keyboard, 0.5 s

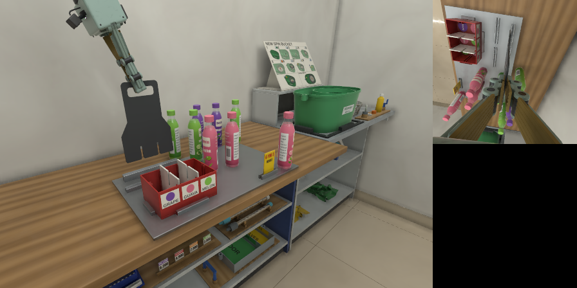R -244 70 720, 30 94 17, -62 5 79, 2. Camera 383, -1 35 94, 100 3 0

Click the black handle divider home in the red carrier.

> d61 r50 s79 i1 j1 x2
